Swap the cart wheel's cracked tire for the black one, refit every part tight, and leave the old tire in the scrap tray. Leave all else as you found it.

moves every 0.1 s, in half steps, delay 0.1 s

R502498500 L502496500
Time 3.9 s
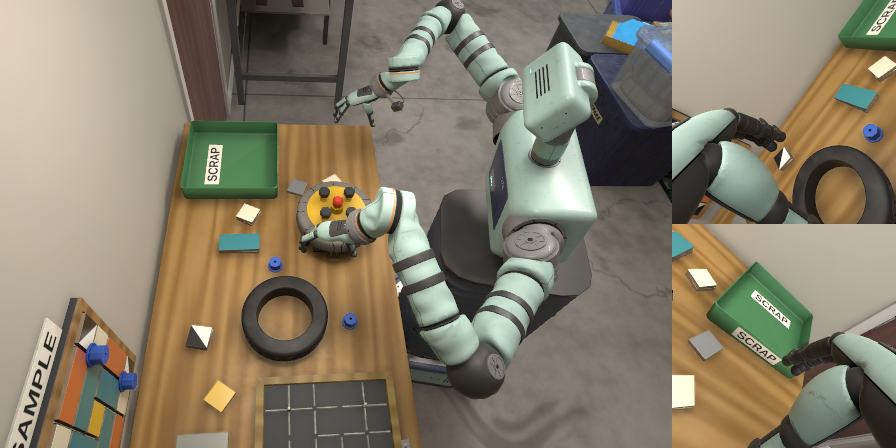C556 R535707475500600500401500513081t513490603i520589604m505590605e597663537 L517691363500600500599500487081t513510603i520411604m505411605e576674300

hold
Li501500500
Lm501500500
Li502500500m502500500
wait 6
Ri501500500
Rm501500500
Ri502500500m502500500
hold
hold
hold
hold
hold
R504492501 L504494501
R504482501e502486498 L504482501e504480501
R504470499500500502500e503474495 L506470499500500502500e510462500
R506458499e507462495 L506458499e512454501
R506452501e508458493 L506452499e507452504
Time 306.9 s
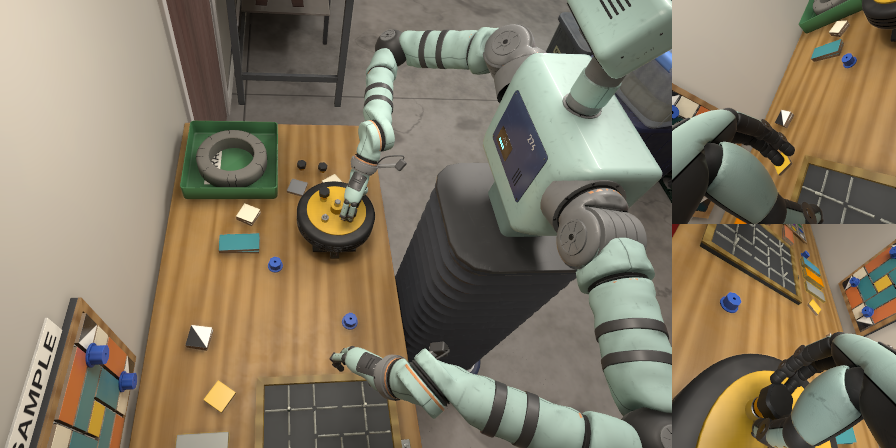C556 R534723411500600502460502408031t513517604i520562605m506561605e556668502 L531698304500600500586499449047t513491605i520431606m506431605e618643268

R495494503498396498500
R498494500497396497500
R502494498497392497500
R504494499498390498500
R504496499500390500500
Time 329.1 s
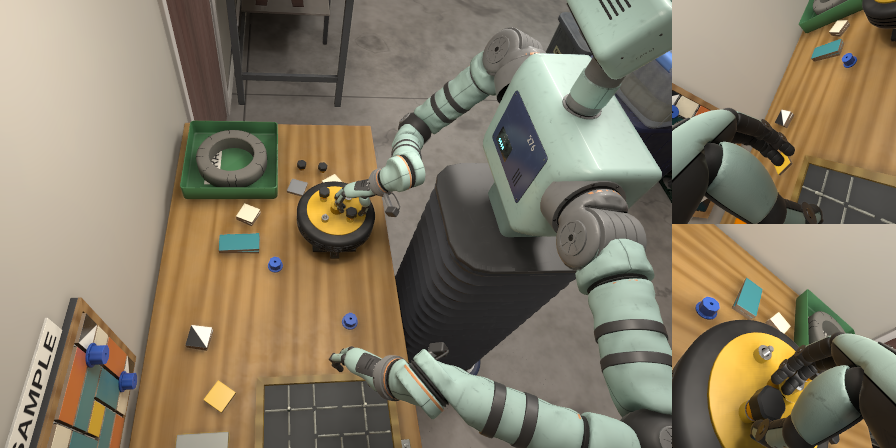C556 R534721411500600500405500532034t513516605i520563606m506563606e577706470 L531699304501600500586499449047t513491605i520431606m506431605e618643268

R501464504500514500500e557528426
R494458519e544516440
R484458537e526506467
R470474563500502502500
R460494583
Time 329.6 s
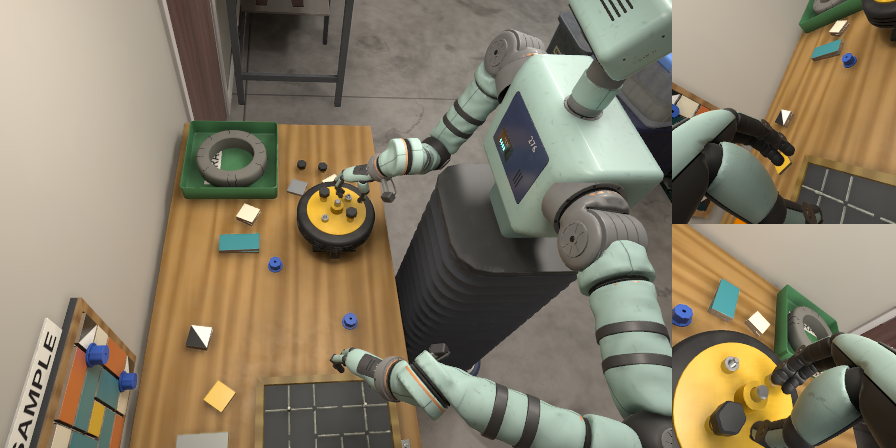C556 R531711416501600499408501539035t512515605i520563606m506564606e589711454 L531698303500600500586500449047t513491605i520431606m506431605e618643268

R456512593
R456524593502502500500e469478614
R458532589e474468619
R461536586e486462614
R462540584e495460601
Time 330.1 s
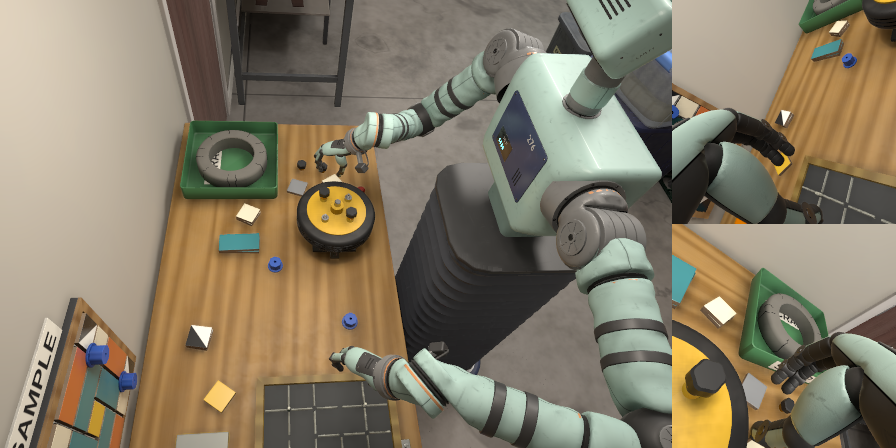C556 R518718440500600500409500541035t512515605i520563606m506564606e582707481 L531698304501600500586499449047t513491605i520431606m506431605e618643268

R460544583498502502500e502460586
R460548583e507462571
R462550582e508466557
R463554578e509472545
R466558574500502500500e505480532
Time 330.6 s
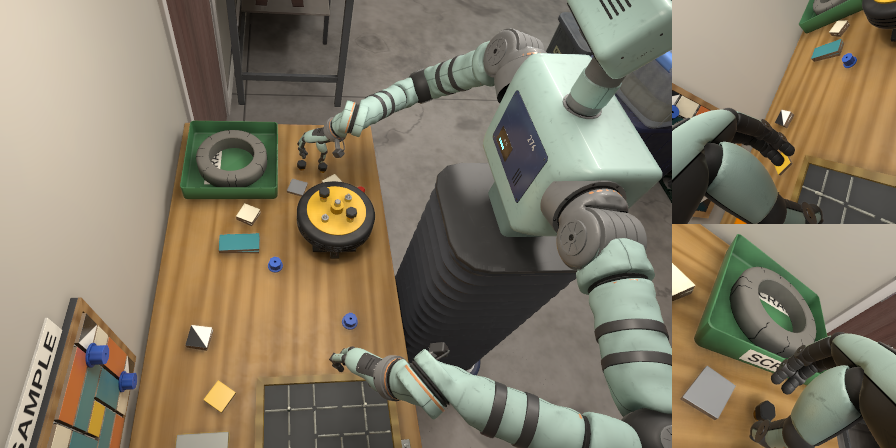C556 R507731463500600500409500542035t512515605i520563606m506564606e583696503 L531698304500600500586499449047t513491605i520431606m506431605e618643268

R470558565
R477556550
R487542532500500502500
R495528513
R501514504
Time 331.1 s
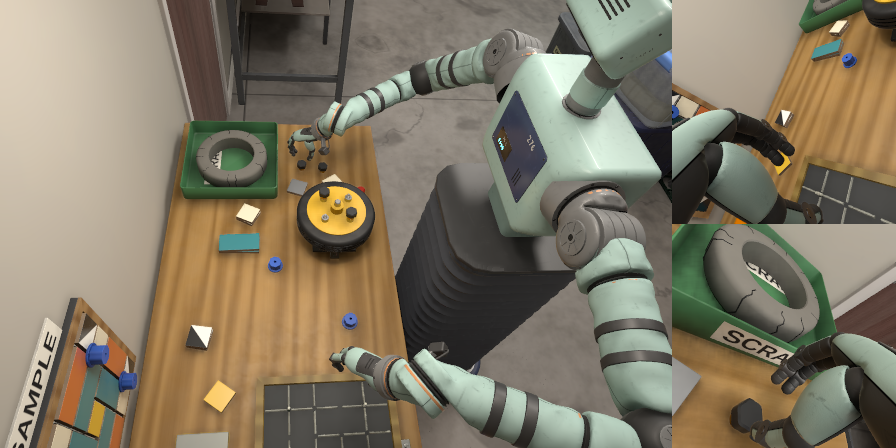C556 R500746477500600500409500542035t512515605i520563606m506564606e584693508 L531698304501600500586499449047t513491605i520431606m506431605e618643268

R502502500
hold
hold
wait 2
R504506501
R506516501
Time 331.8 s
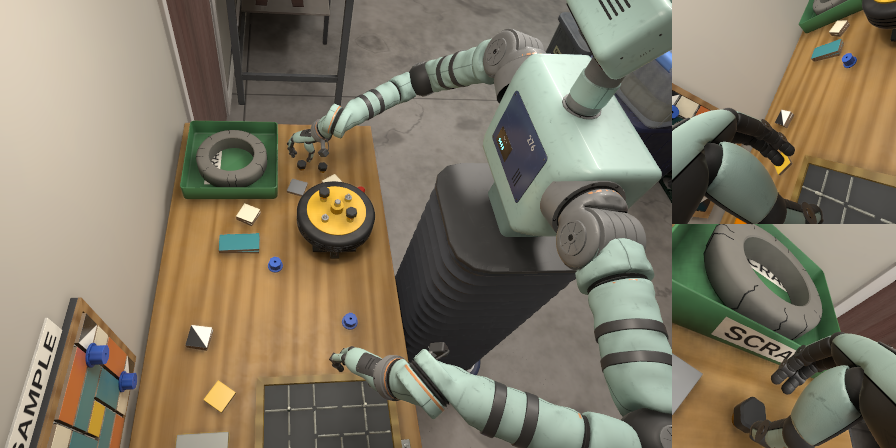C556 R500747477500600500409500542035t512515605i520563606m506564606e584693508 L531698304501600500586499449047t513491605i520431606m506431605e618643268

R504522501
R504526501
R503524503
R502516502t500503500i500496500m500496500
R502508500t500506500i500494500m500494500
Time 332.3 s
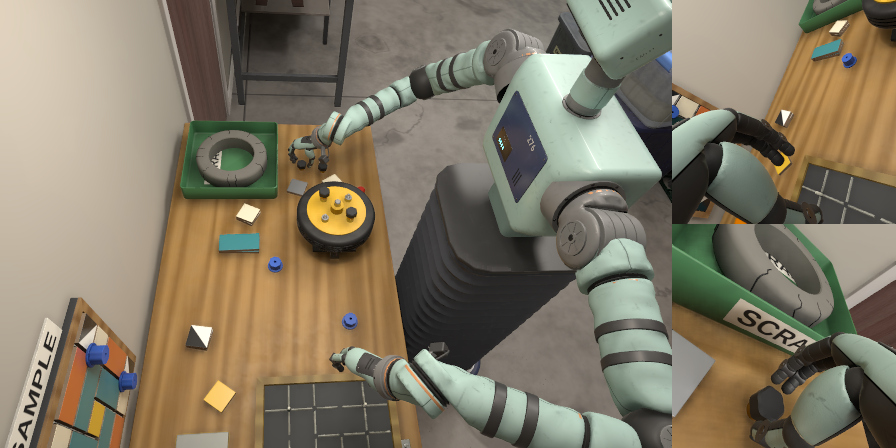C556 R500754477500600500410500543035t512516605i520563606m506564606e585695506 L531698304501600500586499449047t513491605i520431606m506431605e618643268

R502500500500498500500i500494500m500494500
R502498500t500505500i500494500m500494500
Rt500501499i500498499m500498499
Rt501506499i500497499m500497499
Rt501511497i499495498m500496498
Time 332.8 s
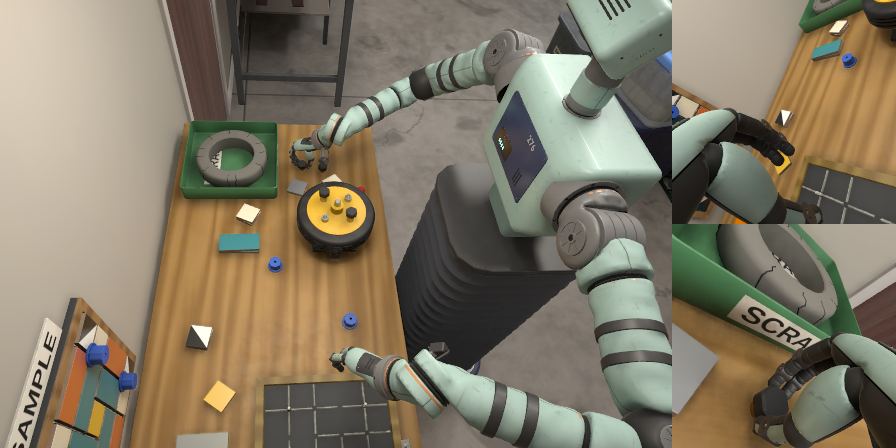C556 R500755477500600500409500542024t512520605i520556605m506557606e584695506 L531698304500600500586499449047t513491605i520431606m506431605e618643268

R502496502t501514497i499494499m500495498
R502484502
R502472500t501513497i499492498m499494498
R502466500500496500500e497486514
R502462500500490500500e497480522
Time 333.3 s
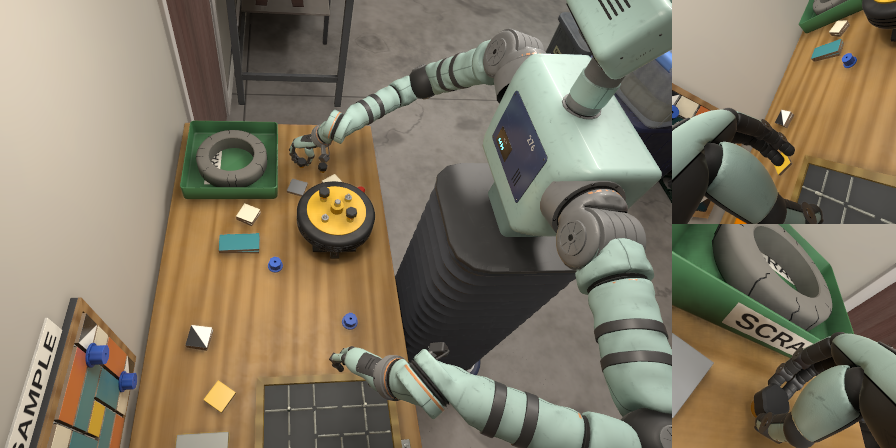C556 R500752477500600500409500541021t513522604i520556605m505556605e585695507 L531698304501600500586499449047t513491605i520431606m506431605e618643268

R503454495500476500500m500494498e500472531
R505448487500460500500e500462539
R507444477498450500500
R509444469498444500500
R512446462500442500500
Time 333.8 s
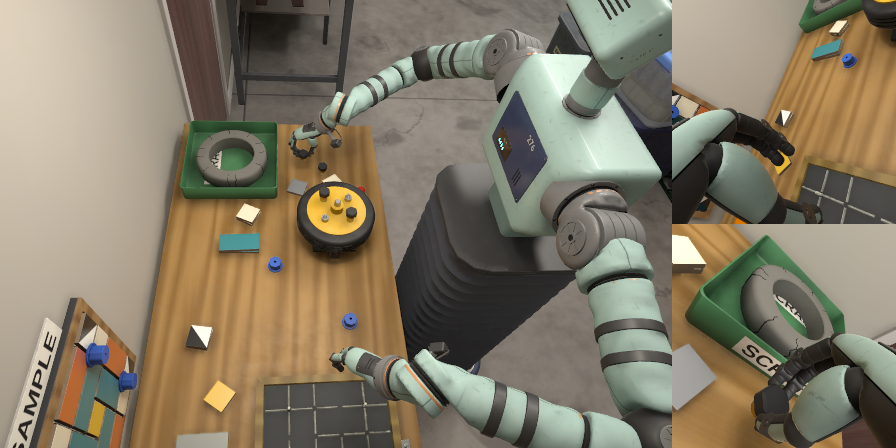C556 R501738473500600500400500509021t513522604i520556605m505556605e584686515 L531698304501600500586499449047t513491605i520431606m506431605e618643268

R514450456500442500500
R512452453498444500500
R512454452498444500500
R513458450498442500500
R516460446498442498500
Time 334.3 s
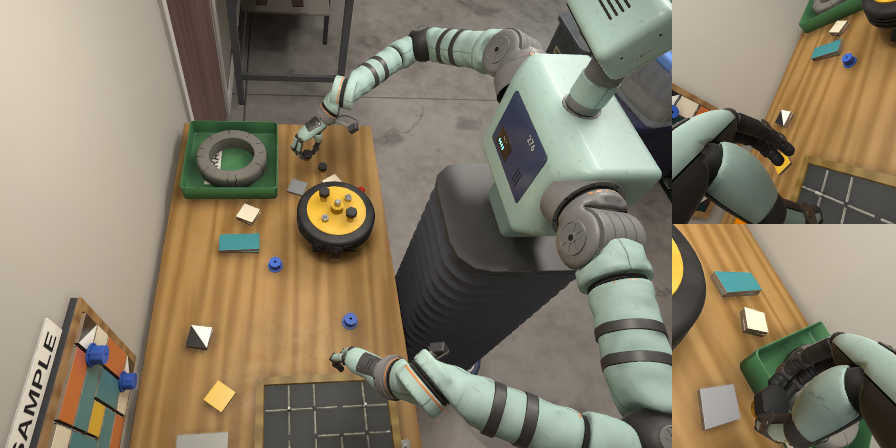C556 R505726460499600500410500456021t513522604i520556605m505556605e580675521 L531698304501600500586499449047t513491605i520431606m506431605e618643268

R516460446498442498500
R514462444498442500500
R514466444498444500500
R515468442498444500500
R515470442500442500500
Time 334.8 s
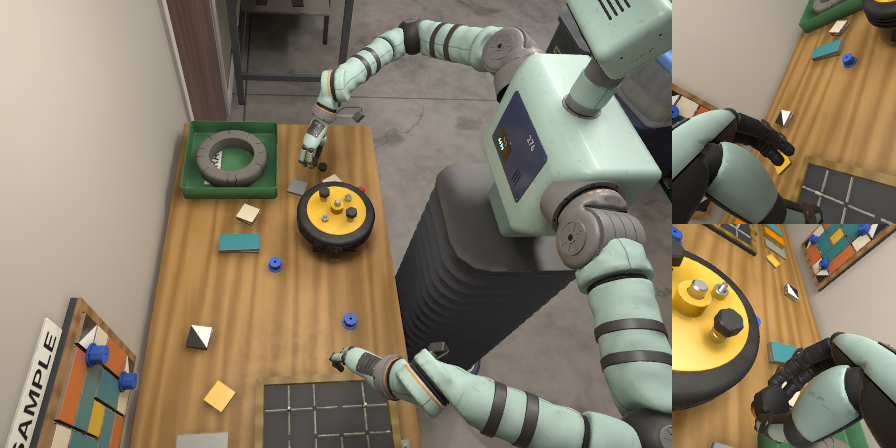C556 R508717445500600500446500416021t513522604i520556605m505556605e571668518 L531698304501600500586499449047t513491605i520431606m506431605e618643268

R517472440500442500500
R517474440498444500500
R517478440498444500500
R517482440500444500500
R517486438500444500500
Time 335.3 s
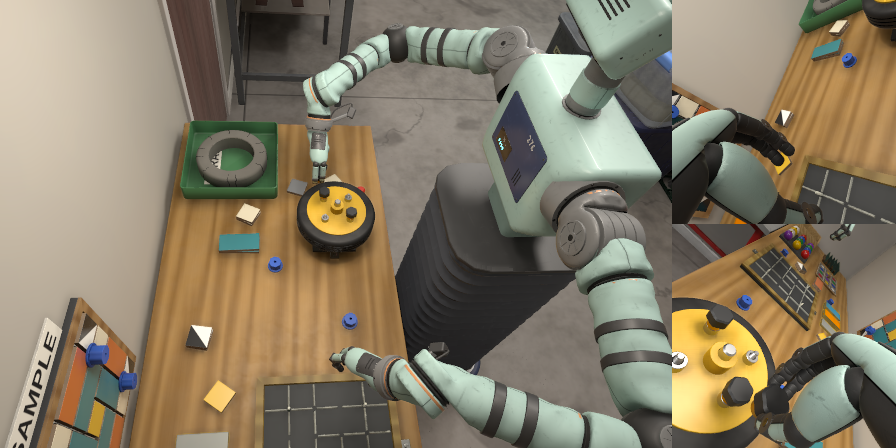C556 R512710428500600500499500400021t513522604i520556605m505556605e559667508 L531698304501600500586499449047t513491605i520431606m506431605e618643268

R517492438500444500500
R517502440500444500500
R516518446500446500500
R513530458500448500500
R509530475500460500500
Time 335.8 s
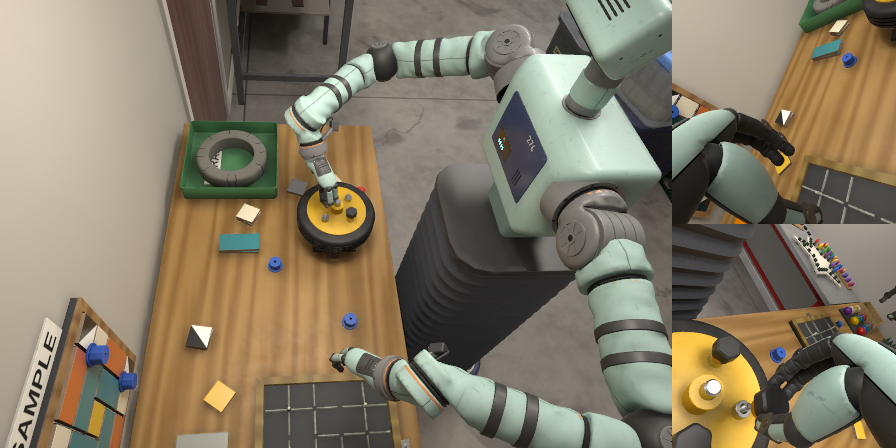C556 R516713411500600500550500414021t513522604i520556605m505556605e549668488 L531699304501600500586499449047t513491605i520431606m506431605e618643268

R506522493500476500500
R502510500500488500500
hold
R503498503500500502500
hold
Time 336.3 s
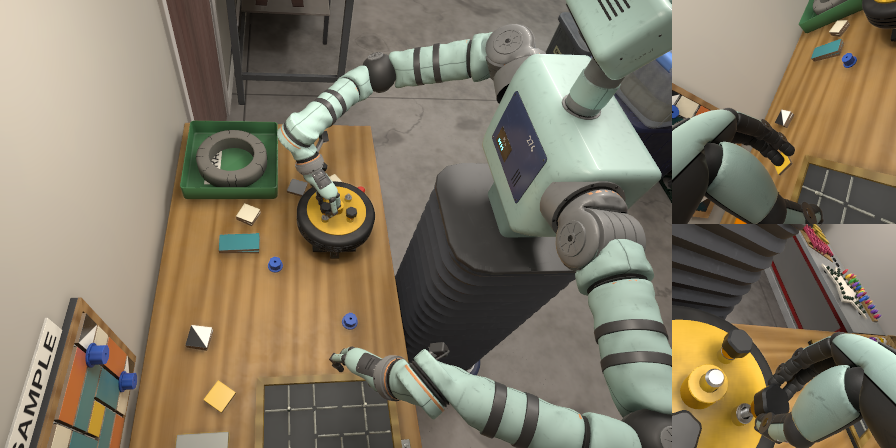C556 R517717409501600500564500423021t513522604i520556605m505556605e547670480 L531698304500600500586499449047t513491605i520431606m506431605e618643268

R502496502
hold
hold
R503504505t501514496i498492498
R503512505
R502512502
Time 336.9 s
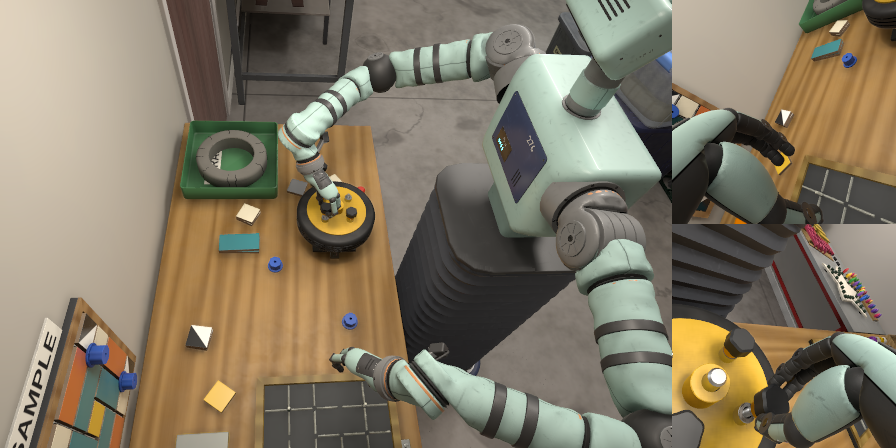C556 R517718409500600500564500423021t512522604i520556605m505556605e547670480 L531699304501600500586499449047t513491605i520431606m506431605e618643268

R502510502
R502510500
R502508500500508500500
R502504502500546500500
R501502504500588502500
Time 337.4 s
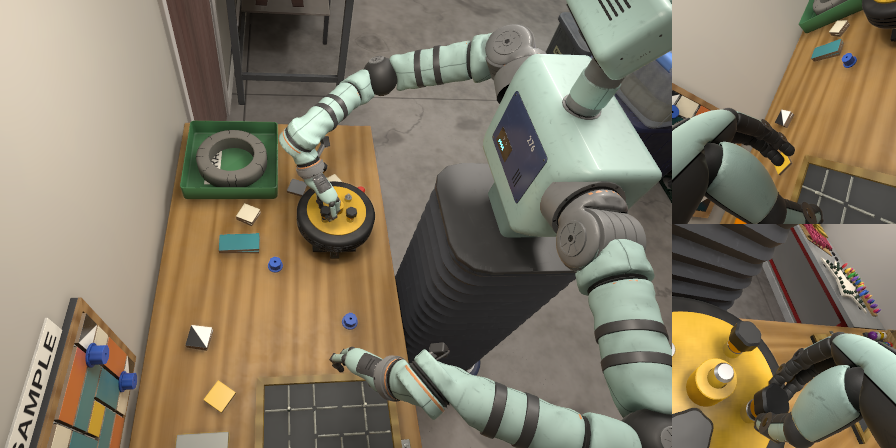C556 R517721409501600500558500419021t513522604i520556605m505556605e548672480 L531698304500600500586499449047t513491605i520431606m506431605e618643268

R501502504500606502500
R501500504500610500500e538518559
R501500504500610500500
R502502502500610502500e532528521
R503502503498610502500
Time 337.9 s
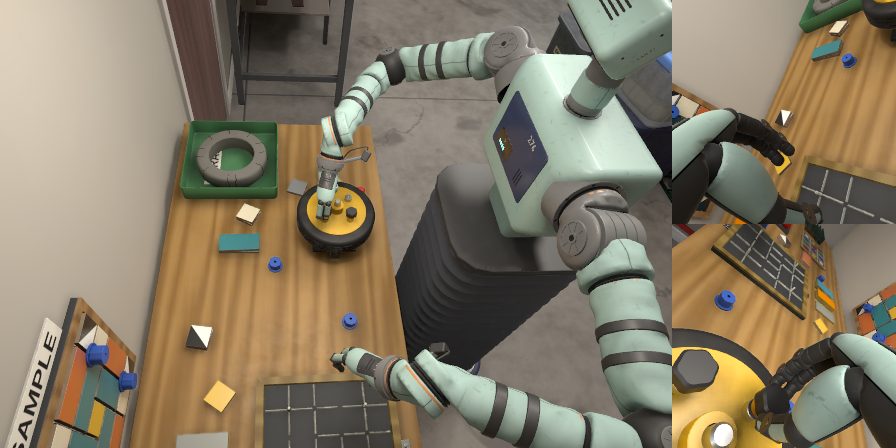C556 R517722409501600501463501407021t512522604i520556605m505556605e557676496 L531699304500600500586499449047t513491605i520431606m506431605e618643268

R503500503498610502500
R502500502500610502500
R502500502500612502500
R502500502500612502500
R502500502502608502500
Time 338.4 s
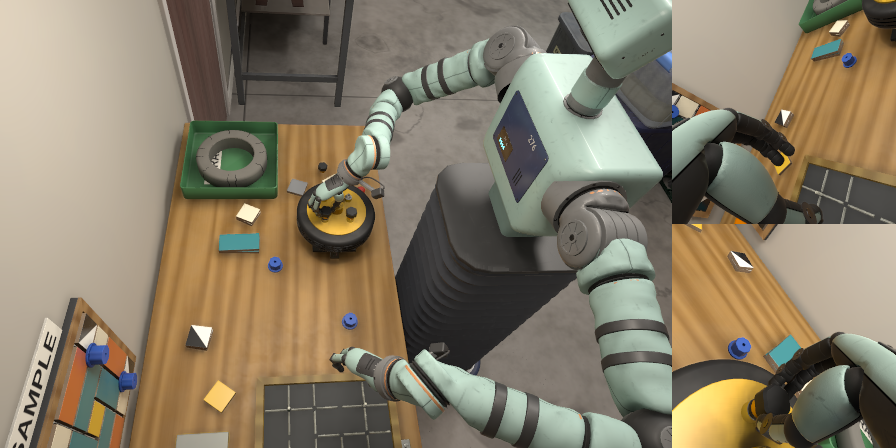C556 R517722409501600499401501486021t512522604i519556605m505556605e563690486 L531699304500600500586499449047t513491605i520431606m506431605e618643268

R502500502502596502500
R503500503502578500500t501511497i499494498m500496499
R503500503502544500500t501504500i500498500m500499500
Rt500499500i500501500m500501500
Ri500501500m500501500
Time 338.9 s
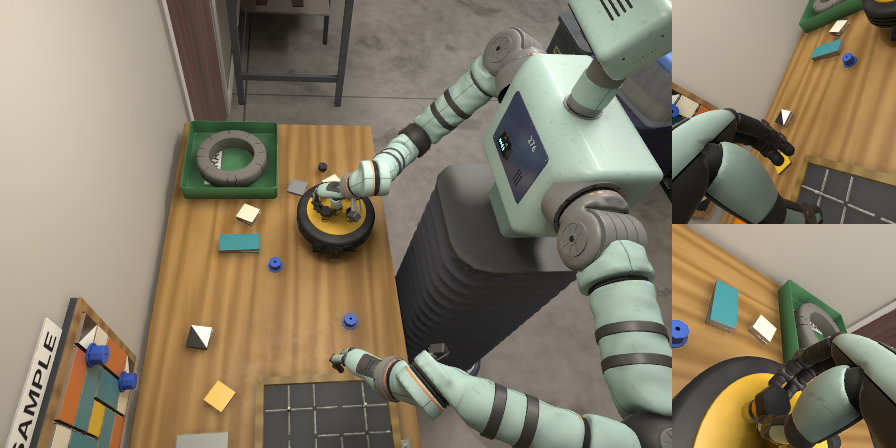C556 R517722409500600500413500550023t511521604i520557606m505557605e574704458 L531699303501600500586499449047t513491605i520431606m506431605e618643268

R503498503500494500500t501498500i500502500m500502500
R502498502500456500500t501498500i500502500m500502500
R500498502500414500500t500497500i499503500m500503500
R501496504500394500500i500503500
R503496507498390500500t501498500m500502500
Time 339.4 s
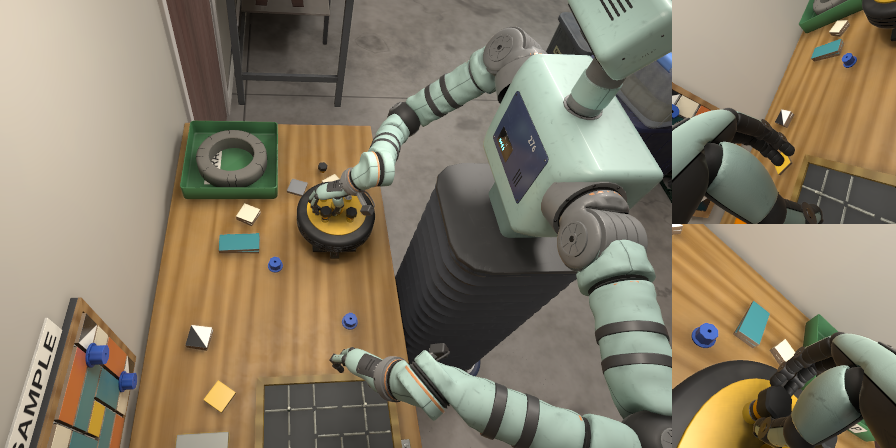C556 R517722409500600501400500509029t512518604i519560606m505560605e568699472 L531699303500600500586499449047t513491605i520431606m506431605e618643268

R501496504498390498500
R502496500498388498500
R502496500498388498500
R500494502496390499500
R498492502496392499500
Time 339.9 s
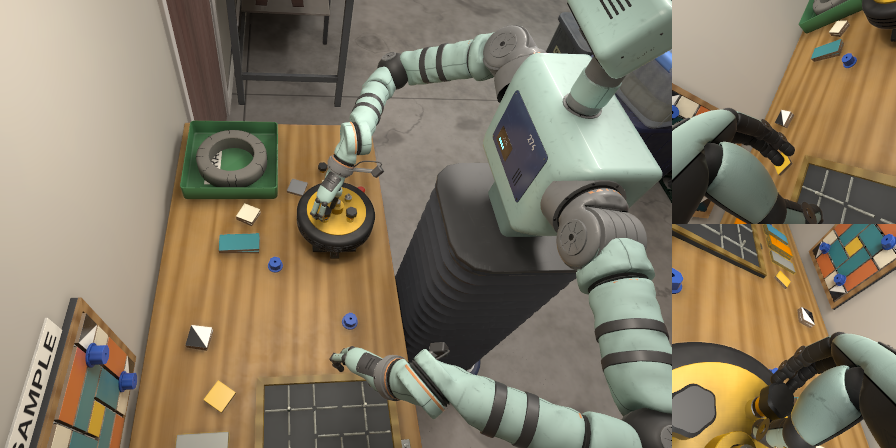C556 R518723410500600502444502417032t512517604i520562606m505561605e559680496 L531698304500600500586499449047t513491605i520431606m506431605e618643268

R498494502498392500500
R498496502498390498500e467488452
R500494500497390497500
R502494498498390500500
R502494498500390500500
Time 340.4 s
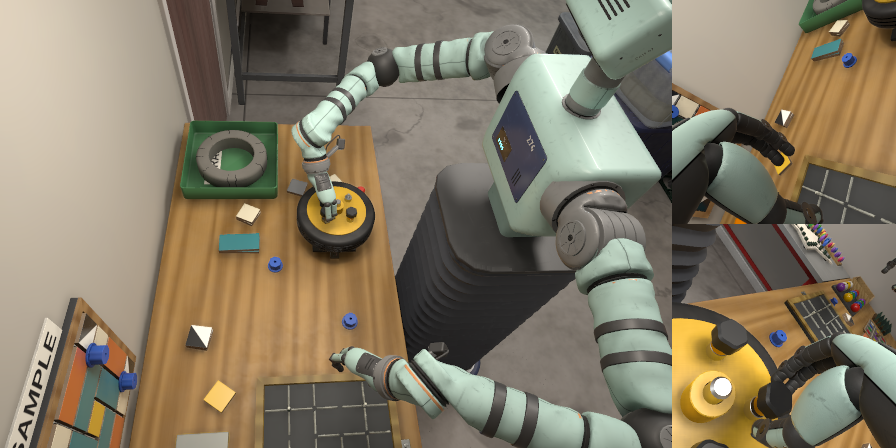C556 R517722410500600500542500409032t512517604i520562606m505561605e550672488 L531699304501600500586499449047t513491605i520431606m506431605e618643268

R502494498500390498500
R502494498500390500500
R504496501500390500500
R504496501502390500500t500503500i500496500m500497500
R504496501502390502500t500505500i500494500m500495500
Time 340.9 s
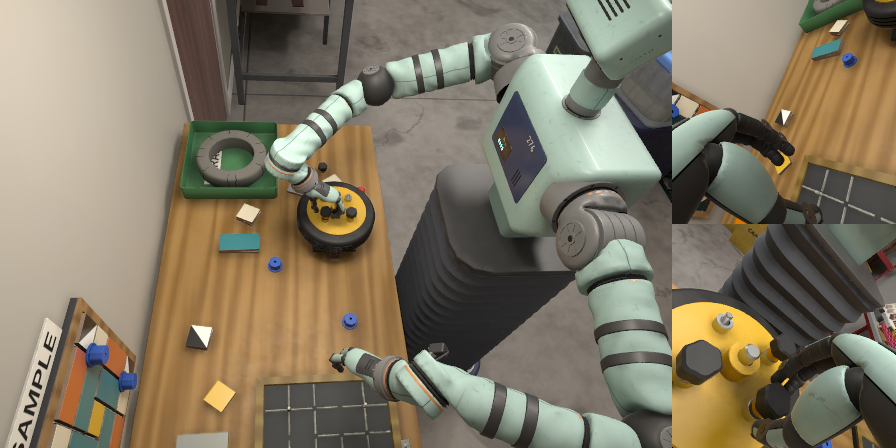C556 R517722409501600499600499492032t512517604i520562606m505561605e543666462 L531699304501600500586499449047t513491605i520431606m506431605e618643268

R503496503502398502500t500505500i500494500m500495500e499476436
R502496502502438500500t500504500i500499500m500495500
Rt500499500i500498499m500499500
Rt500504499i500494499m500497499
R501498504500506500500t501509498i499492498m500495498
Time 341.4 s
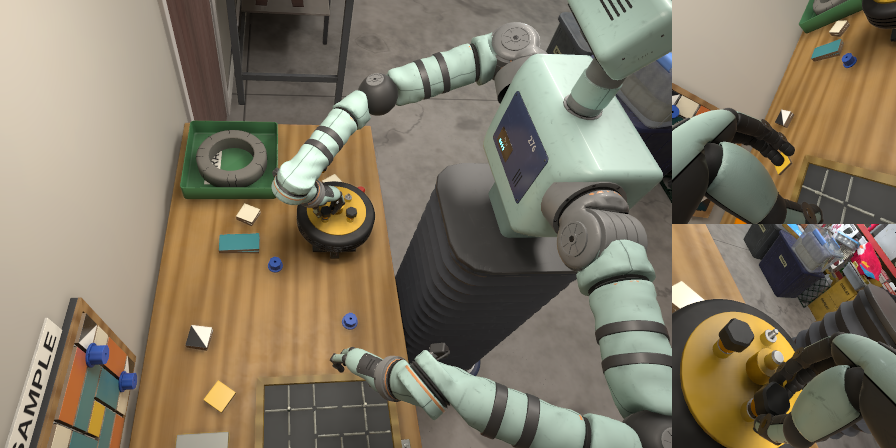C556 R517722409501600500588499548024t513521604i520558606m505557606e542661449 L531698304500600500586499449047t513491605i520431606m506431605e618643268

R501498504500544500500t501511497
R500498502500588502500t501511497i499492498m500494497
R500496502500606502500t502513497
R501496504500610500500i499491498
R501498504500612500500m500493498
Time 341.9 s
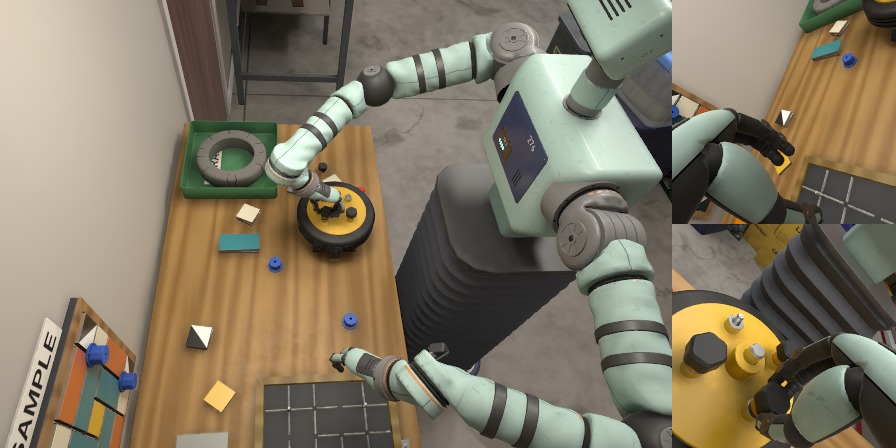C556 R517722409500600500599500486021t512523604i521557606m505556605e542663458 L531698304500600500586499449047t513491605i520431606m506431605e618643268

R501498504500612500500
R501496504498610500500
R501498504498610500500
R501498504498612500500
R501498504498612502500
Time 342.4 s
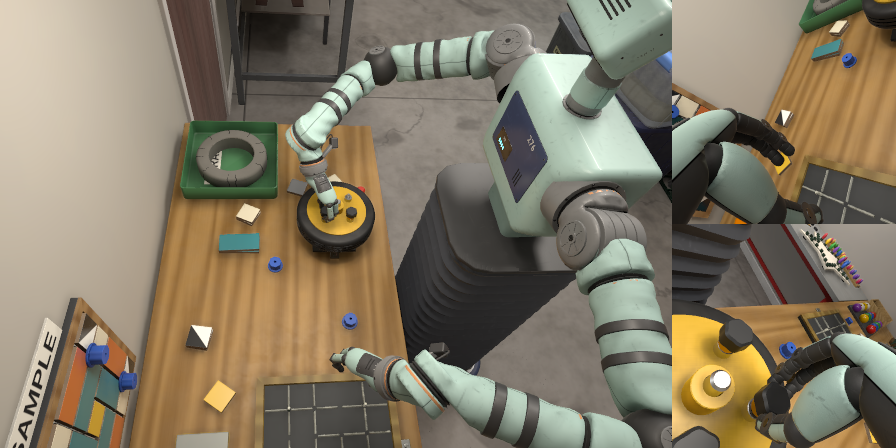C556 R517722409500600501537501407021t512522604i521556606m505556605e548669485 L531698304500600500586499449047t513491605i520431606m506431605e618643268

R503498505500610502500
R503498505498610500500e525510538
R503498503498610500500
R505498503498610502500t503513496
R504498501497612503500
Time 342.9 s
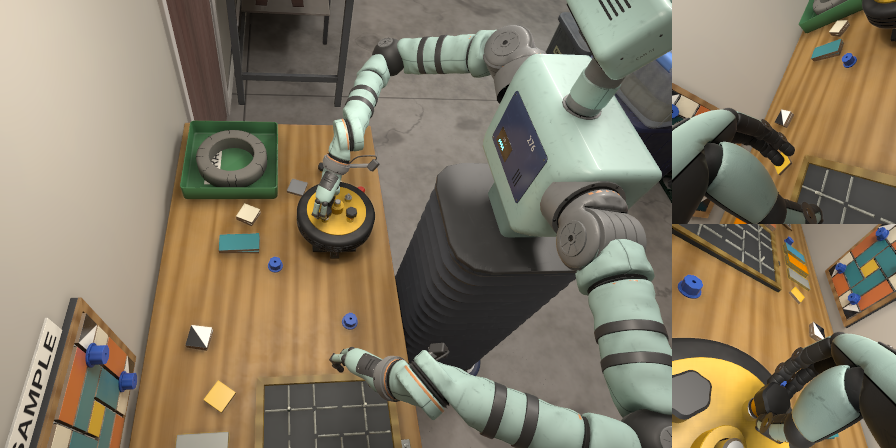C556 R517722410501600501439502421021t512523604i521556606m505556605e555671498 L531699304501600500586499449047t513491605i520431606m506431605e618643268

R504498501499612504500
R504496501500612502500
R502496500500610502500
R502496500500610502500
R502496500502602502500t502510497i498494498m500496498
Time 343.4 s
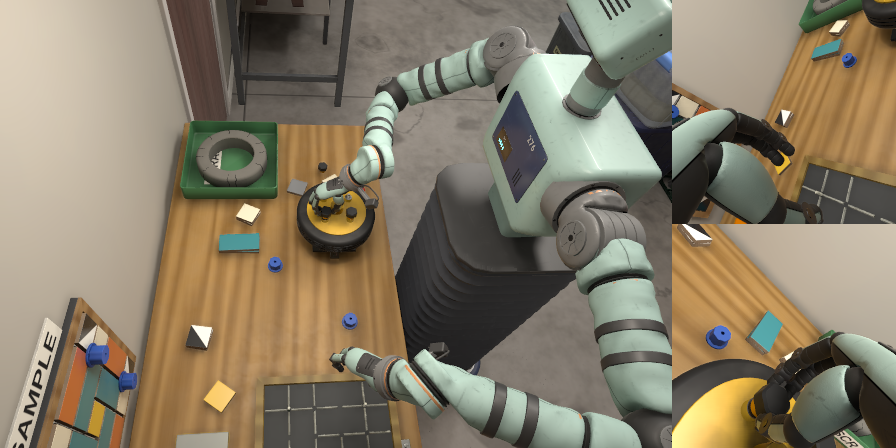C556 R517722410501600500401501514021t513522604i521556606m505555605e558688482 L531698304501600500586499449047t513491605i520431606m506431605e618643268

R502496500502562502500t501504499i499498499m500499499
Rt501500500i500501500m500501500
Rt501499500i501502500m500501500
Rt501498500i500502500m500502500
Rt501498500i500503500m500502500
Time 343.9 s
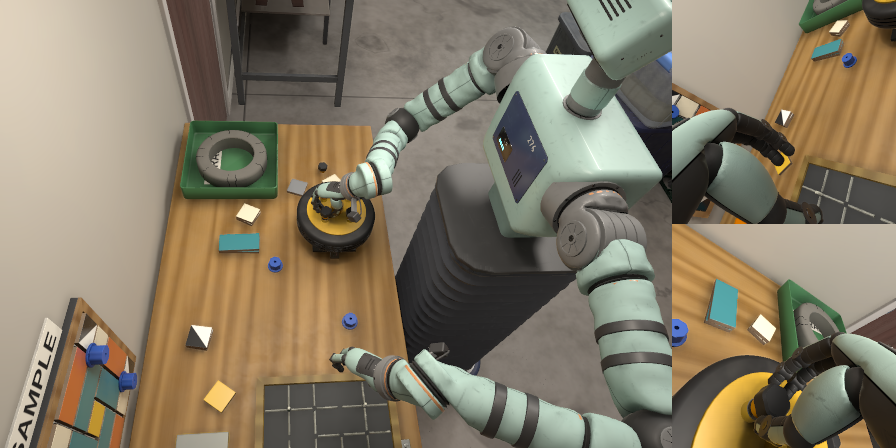C556 R518722409500600500413500549025t512520604i521558606m505557605e566698465 L531698304501600500586499449047t513491605i520431606m506431605e618643268

Rt500497500i500504500m500504500
R502496500500494500500t500497500
R502498500500456500500t500499500i500502500m500503500
R502498502498414500500i499501500
R500498508498394500500i499500500
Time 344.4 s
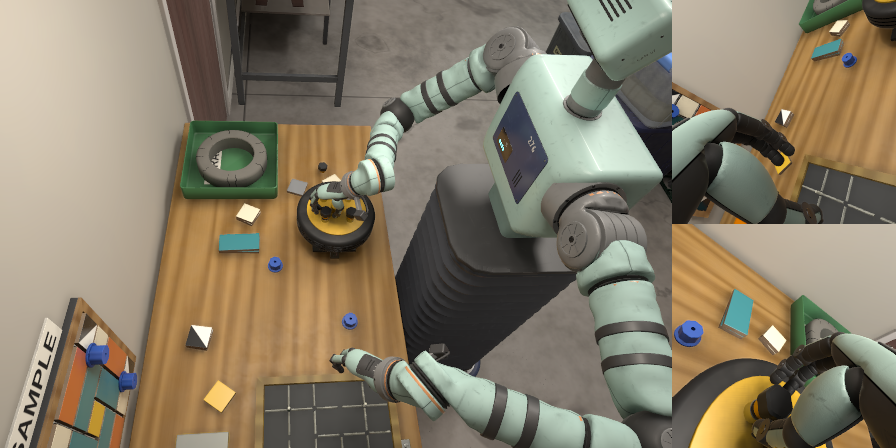C556 R518722409500600501404500528032t512517604i521562606m505561605e562695470 L531699303500600500586500449047t513491605i520431606m506431605e618643268

R501496506498390498500
R502494502498388498500
R502496500498388500500
R502496500498390500500
R502496502498390498500
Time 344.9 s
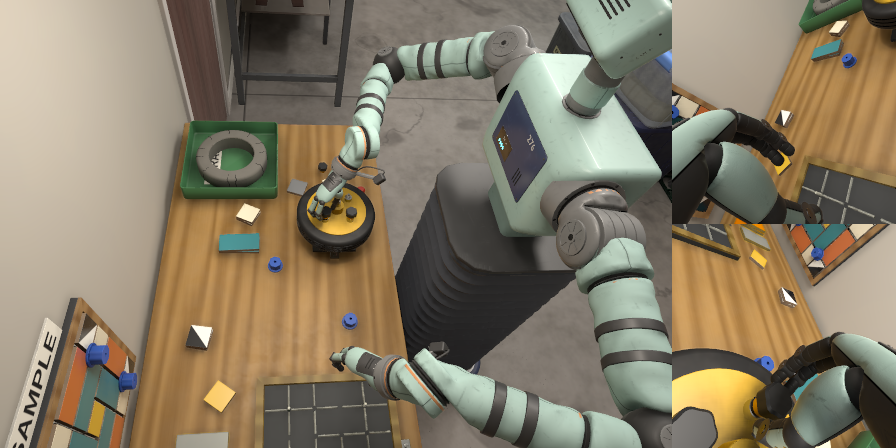C556 R518723409500600502428501430032t512517604i520562605m505562605e556675495 L531698304500600500586499449047t513491605i520431606m506431605e618643268

R497494503497390497500
R495494503496392499500
R498494500496392499500
R502494498498390498500
R502494498498390500500
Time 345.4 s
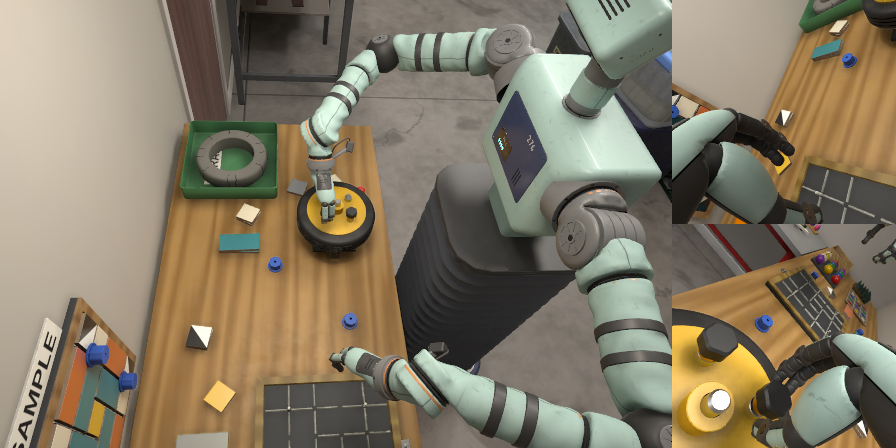C556 R517722410500600501524501403032t512517604i520562605m505562605e549665493 L531698304501600500586499449047t513491605i520431606m506431605e618643268

R502496498498390500500
R502496498500390500500
R504496501502392500500
R504498501502392500500
R502498502502390500500t500502500i500497500m500497500
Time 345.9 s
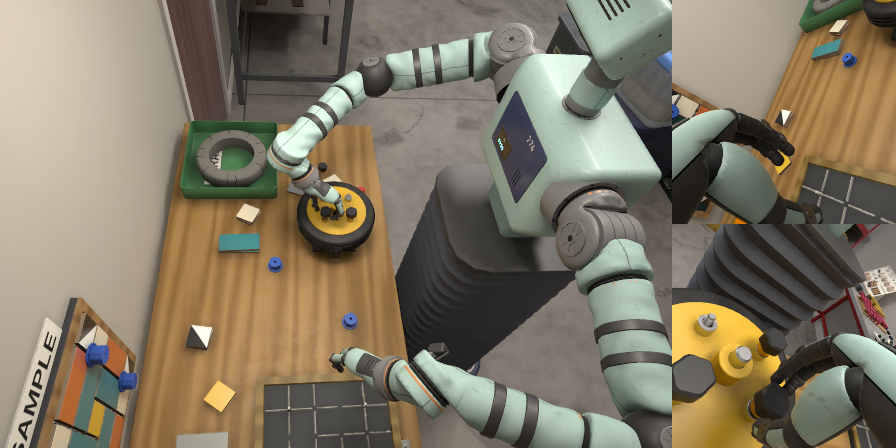C556 R517722409501600499596499472032t512517604i520562605m505562605e542664468 L531699304501600500586499449047t513491605i520431606m506431605e618643268

R503496503502392502500t500504500i500494500m500495500
R503496503502400502500m500495500
R502496502503440503500t500503501i500494500m500495500
Rt500503501i500499500m500495500
R501498504502496500500t500504500m501500500
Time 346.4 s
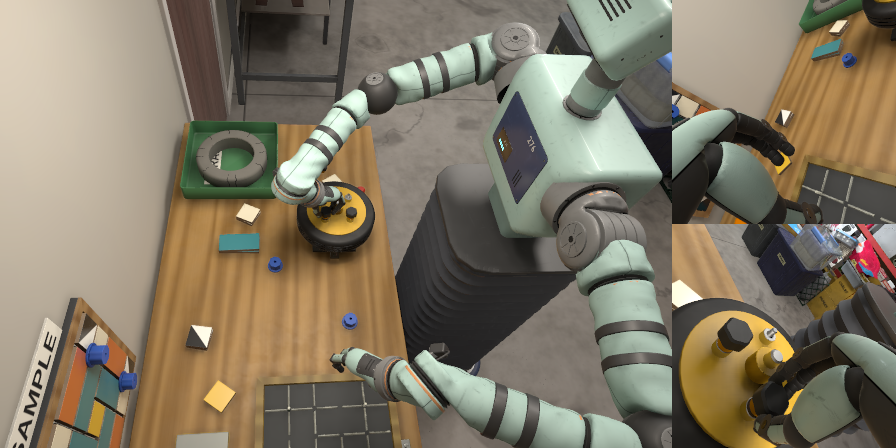C556 R518722408500600500588500548024t513521605i521558606m505557606e542661449 L531698303500600500586499449047t513491605i520431606m506431605e618643268

R501498504500506500500t500502499i499495499m500498499
R499498504500546502500t501507498i499493498m500496498
R501498504502588502500t501510497i499491498m500494498
R501498504500606500500t502511498m500493498
R501498504500610500500t502512497i499491498m500493498
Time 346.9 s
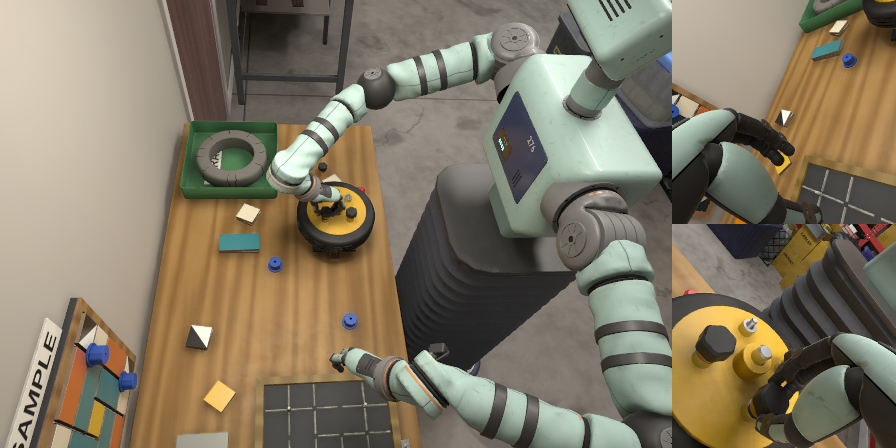C556 R517722409500600501600500507021t512522604i521557606m505556605e542662454 L531699303500600500586499449047t513491605i520431606m506431605e618643268

R501498504500610500500t503514497e508512598
R501498504498610500500t503514496
R501498504498612500500
R501498506500612500500t504514496i498492498
R501498504500610502500
